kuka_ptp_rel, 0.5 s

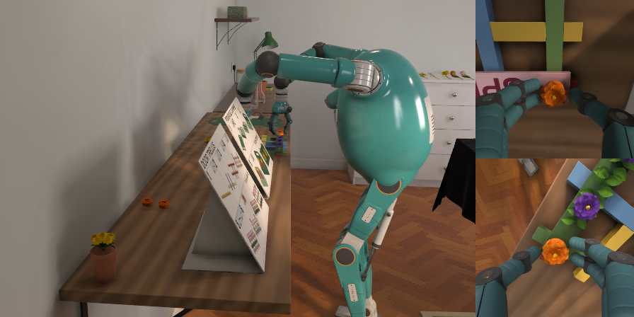R joints 99 58 -97 109 -89 67 -161, 437 -160 43, 0 -1 -100, 62 78 -1, 38, tips 0 -28 145, 12 26 146, -12 27 146. L joints 104 49 -102 89 -79 65 161, 509 141 44, 0 1 -100, -22 98 1, 37, tips 0 28 145, 12 -26 146, -12 -27 146. Torso joints 468. Base. Camera -226 2183 582, 34 -90 -27, -94 -35 1

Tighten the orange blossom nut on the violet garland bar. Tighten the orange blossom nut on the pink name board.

R: PTP_REL {A1 -0.12, A2 -0.08, A3 -0.03, A4 -0.05, A5 -0.13, A6 -0.09, A7 1.05}
R: GRIP(24.3)
R: SET_thumb({thumb_x 0.0, thumb_y 7.2, thumb_z 0.0})
R: SET_index({index_x 0.0, index_y -6.6, index_z 0.0})
R: SET_middle({middle_x 0.0, middle_y -7.0, middle_z 0.1})
L: PTP_REL {A1 -0.27, A2 0.08, A3 -0.01, A4 0.03, A5 -0.23, A6 -0.16, A7 -1.07}
L: GRIP(23.9)
L: SET_thumb({thumb_x 0.0, thumb_y -7.5, thumb_z 0.0})
L: SET_index({index_x 0.0, index_y 6.6, index_z 0.0})
L: SET_middle({middle_x 0.0, middle_y 8.4, middle_z 0.0})
